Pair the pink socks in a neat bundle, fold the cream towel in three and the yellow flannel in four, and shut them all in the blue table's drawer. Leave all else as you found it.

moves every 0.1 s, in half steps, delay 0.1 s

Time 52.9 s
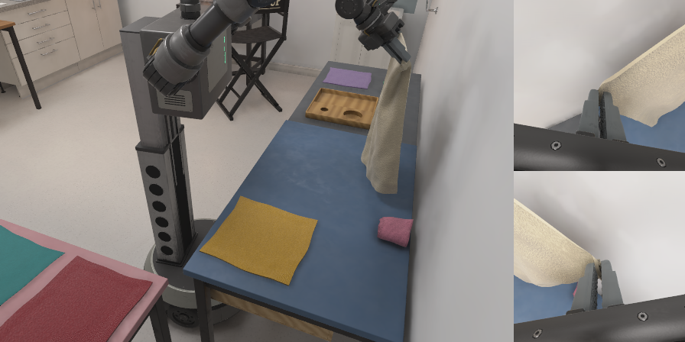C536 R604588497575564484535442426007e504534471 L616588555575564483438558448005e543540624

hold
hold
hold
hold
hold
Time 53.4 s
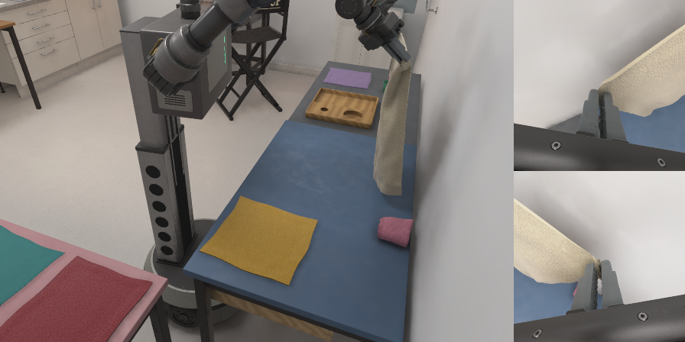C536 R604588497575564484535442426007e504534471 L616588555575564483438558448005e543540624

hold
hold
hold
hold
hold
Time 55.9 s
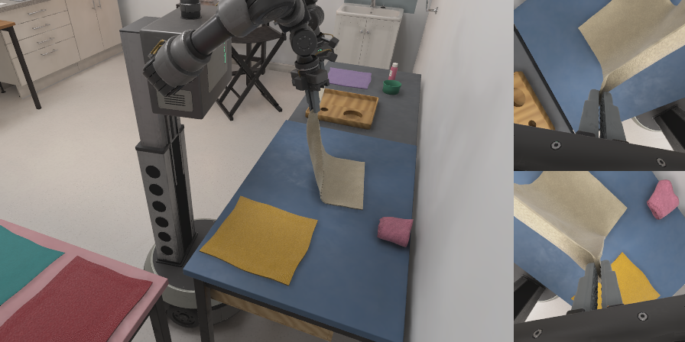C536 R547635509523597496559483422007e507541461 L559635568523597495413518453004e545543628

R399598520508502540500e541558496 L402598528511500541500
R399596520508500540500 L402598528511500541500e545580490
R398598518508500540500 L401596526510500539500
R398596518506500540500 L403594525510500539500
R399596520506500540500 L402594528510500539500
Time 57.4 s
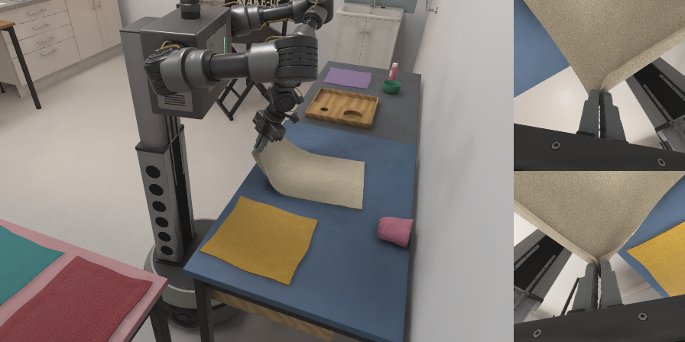C536 R505676518467594508557526422006e526576461 L518676577467594507416474452004e562581623

hold
R527512488498502494500 L532512495500502494500
R563522479495502487500 L571522484497504486500e499496492
R588530472493504481500 L598530477497506480500e500498487
R591530471492504479500 L602530477497504480500e499500485
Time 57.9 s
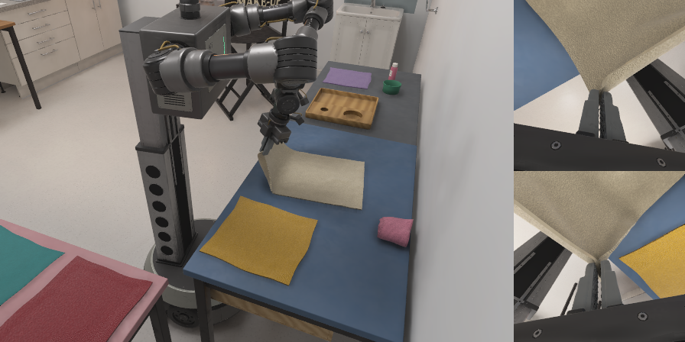C536 R513678516472596507557523421006e525577460 L526678575472596506414478454004e562582622

R590534471492504479500 L599534479496504478500e501508485
R588538472492504477500 L596538477495504474500e503512484
R581548477492502473500 L589548480494504472500e503524480
R578556475491502469500 L585556482493502469500e504532482
R575564477490502467500 L579564484492502467500
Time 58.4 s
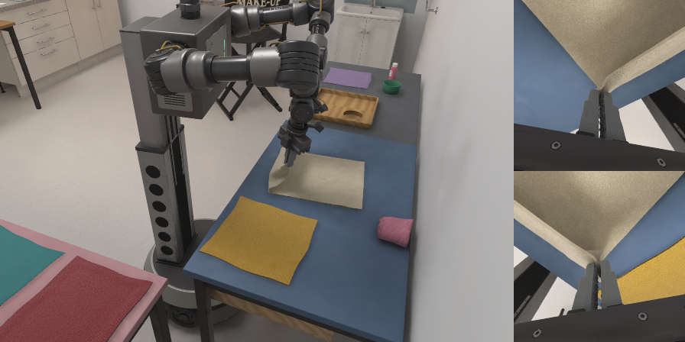C536 R534687511490599503558508419006e527580461 L548687569490600502410492457004e562583619

R571568478489502466500e512566504 L573568484491502465500
R561568482489500466500e511572502 L564568487492502467500
R551566483491500469500e508570505 L553568489493500469500
R539564485492500473500e508568504 L543564490493500470500
R528562490492500477534e503574501 L533562496495500476536
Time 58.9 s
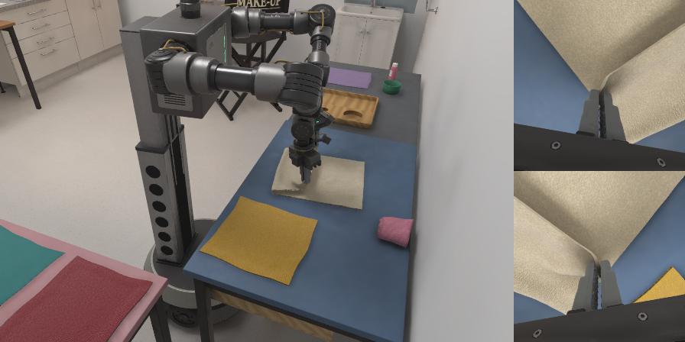C536 R549702507516599496557488419006e529593462 L564702565516599495411512457004e563594616

R519536489494500483500e499548496 L526536501498500484500
R510518488e497526492 L515518507e501524508
L508500504
hold
hold
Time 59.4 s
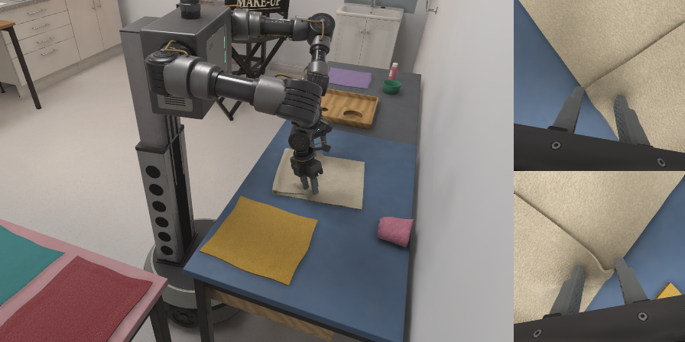C536 R553708504525597493556480419040e529602461 L569708565525597494412520456040e564601615

hold
R500500500
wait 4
L502500499
R502500499
hold
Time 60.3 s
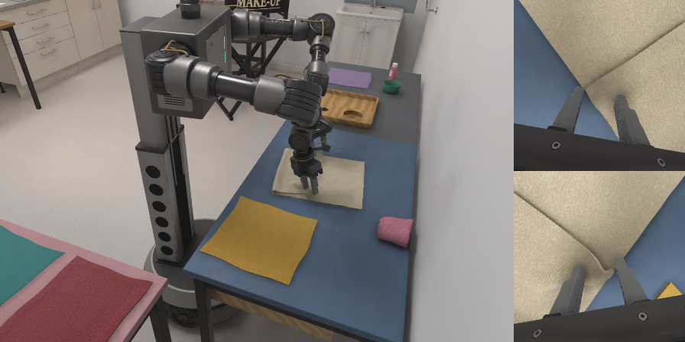C536 R553708504525597493556480419040e529602461 L569708565525597494412520456040e564602615

hold
hold
R514466497499494503500 L514466497501508502500
R531436493500486506500 L531436491502516506500
R561428486500472511500 L559430480505528509500
R578456480500462517500 L576458474509538514500
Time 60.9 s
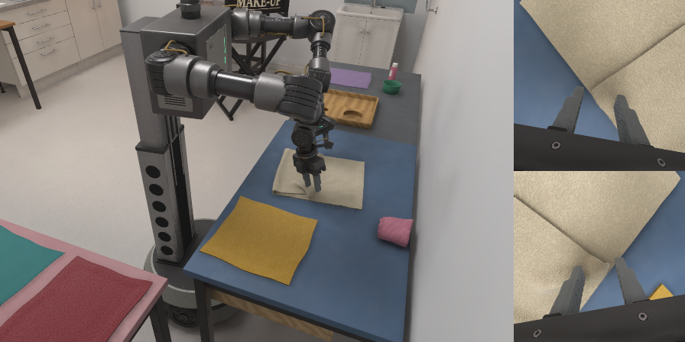C536 R556703504524597494559481421040e529598460 L572702564524597494410519461040e564597616

R595480476499454520500 L595480467510546516500
R601494473499450522500 L601494467511550517500
R604500475499450520500 L603500466511550517500
R599500474498452518500 L595502469510548516500e482532404
R581500477499460515500e525530578 L580498475509540512500e477540402
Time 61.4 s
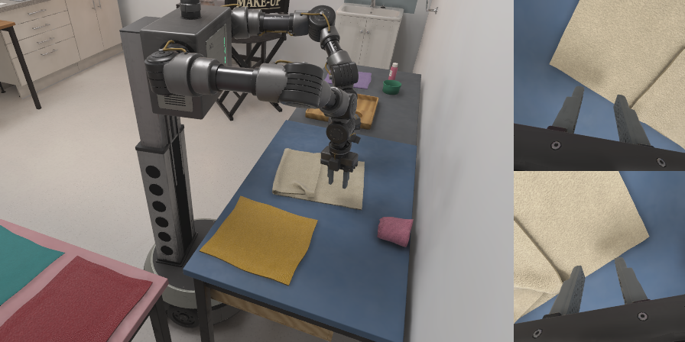C536 R577697498509600499585492447040e531594466 L592697558509600496400509496040e562594607

R565498480500466513500 L563500481506534511500
R554502484500472511500 L556502486505528509500
R548498486498476507500 L548498485505522507500
R530498493 L529496487503514503500
R512496498500494500500
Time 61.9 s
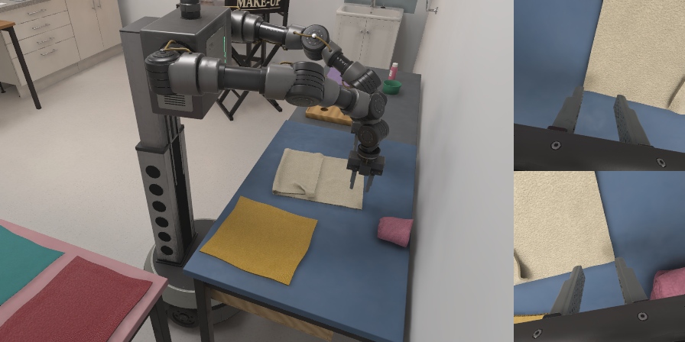C536 R593697494498600500596502472040e535602486 L608697553498600500403498523040e555606584

hold
hold
R498532501e498534507 L498532501486500503500
R494564502e497564516 L496562500474498505500
R491582503500502500500e493584522 L494580502470498507500
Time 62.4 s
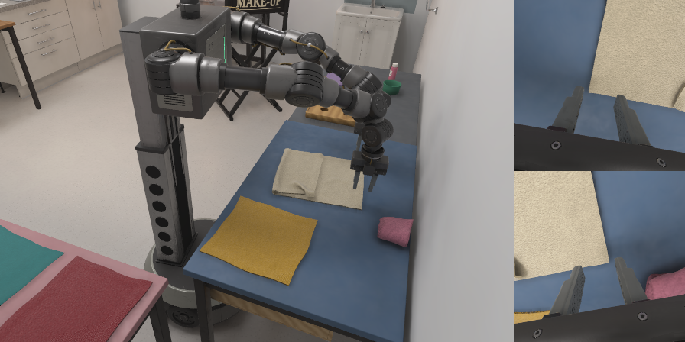C536 R594698494499600500597501475040e536604488 L609698552498600499403498526040e553609582

R497570503e492568524 L498570501479498506500
R496556501 L498556501488500502500
R496544500500500500460 L497542497494500502460
R497526497 L497524499
R496512501501500502500 L496512501501500502500
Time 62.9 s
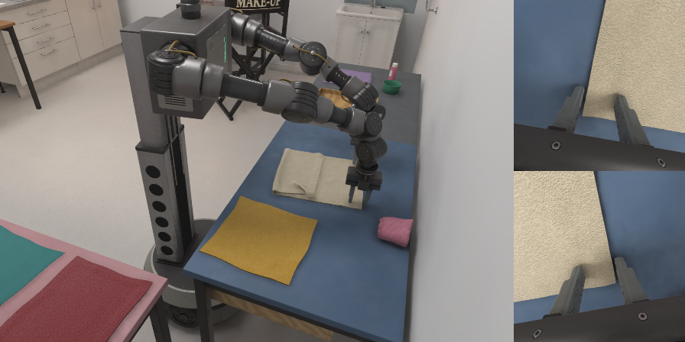C536 R593714494498600500597502474040e534619494 L608713552494598484403499525040e555620588

R491508503500500506500 L491510503501500504500
R487508505501500508500 L487508505503500508500
R484508504503500509500 L485508506503500509500
R482506504503500508500 L483508506503500509500
R486506503502500506500 L486508503
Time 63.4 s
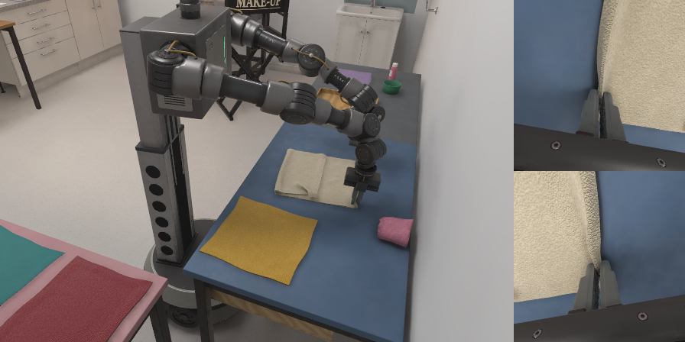C536 R591714495494600501596506474005e534621495 L606713553490598485403495525005e554621588

hold
L496506501
R496500500 L494500502
R484476502 L481476507
R470446507 L467446510
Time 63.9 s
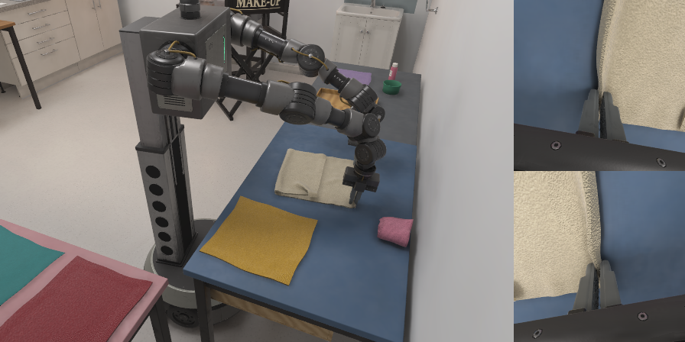C536 R589714495492600502596508474005e534620495 L605713553488598485403492525004e554621588

R463416509 L459418511
R460412513 L457414511e532420576
R471438508 L471438508
R487472505 L487472505
R498496501
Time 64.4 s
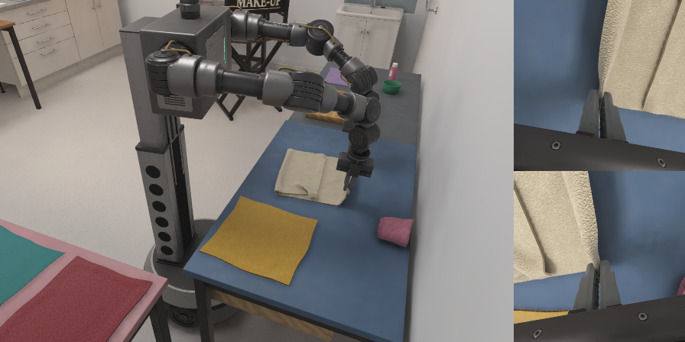C536 R582699497493600502596508474005e534603478 L597699555489598485403493525004e562604604

hold
hold
hold
hold
R498500501 L497498499
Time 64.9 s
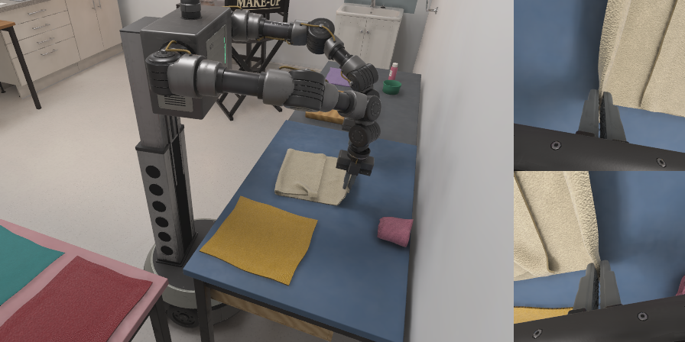C536 R582699497492600502596508474005e534603477 L597698555488598485404492525004e562603604

L497500499
hold
hold
hold
R467474508 L469472509504500499500
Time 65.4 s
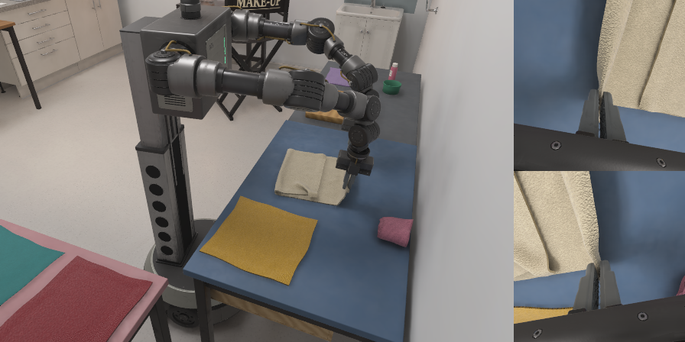C536 R581699497492600502596508474005e534603477 L596698555488598485403492525004e562603604

R436450517499500498500 L437446519507500495500
R412432522499500496500 L413430525511502494500
R403436525 L402436528511502494500
R396456525499500498500 L395456528511502496500
R397482527499500498500e479476454 L394480531512500493500
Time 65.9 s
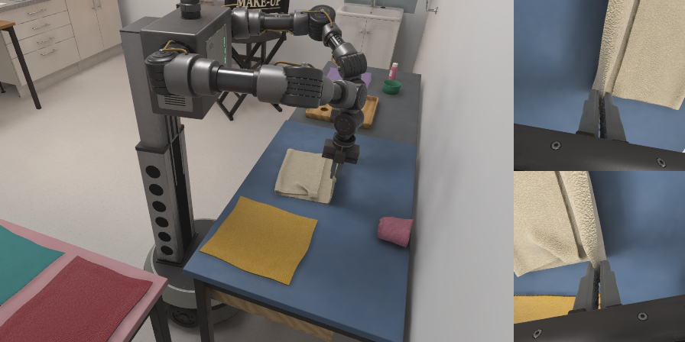C536 R568689501494600501596506474005e530594464 L583688559492599491403494525004e563593615

R395510528499500498500e485492465 L394510531513500495500
R399530527499500498500e492510477 L398532529511500496500
R403552525 L403554527508502497500
R414568521 L413570524
R430574517 L428574520504500499500
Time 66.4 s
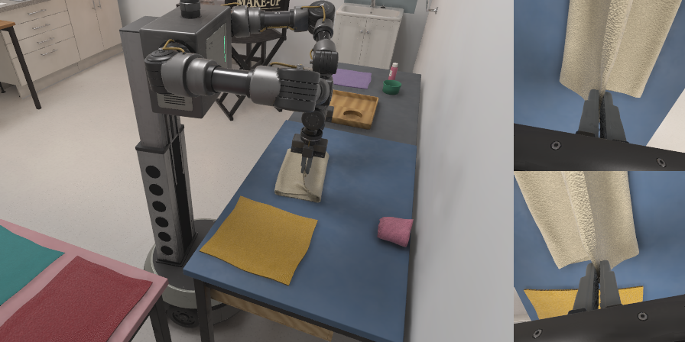C536 R544691507497600501597504474005e527594456 L559690565496600499403497525004e564592620

R442574517500500500500e501570502 L439578518
R455572512e499568503 L454574513
R467566508499500498529e498562505 L466568511500500500530
R482538504 L481540507
R492514503 L491516503
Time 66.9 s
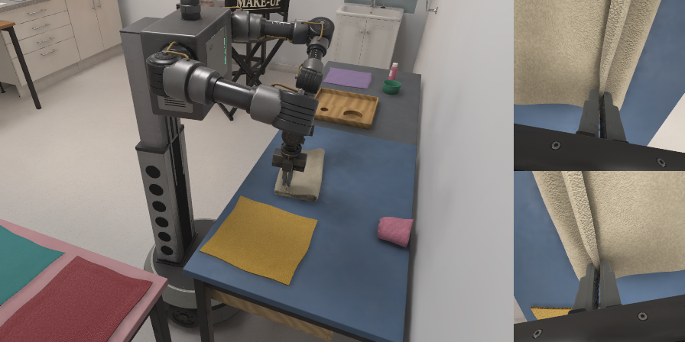C536 R531708510497600501596504474005e527609457 L545708569497600501403497525006e564607618

L500498500
hold
hold
hold
hold
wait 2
